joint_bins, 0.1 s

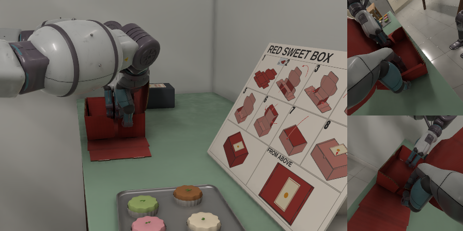R joints 58 13 -47 68 68 -72 -55, 738 55 36, 0 0 -100, 6 100 0, 0, tips 24 46 133, 28 64 135, 9 56 79. L joints 51 31 -30 71 69 -87 -75, 718 270 26, -1 14 -99, -1 99 14, 33, tips 22 -33 152, 30 -86 154, 6 -87 154. Torso joints 538. Base. Camera 616 -917 318, 25 94 -25, 97 -25 0

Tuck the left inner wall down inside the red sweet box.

128 128 128 128 128 128 128 0 128 128 128 128 128 128 128 128 128 128 128 128 128 128 128 128 64 128 128 128 128 128 128 128 128 128 128 128 128 128
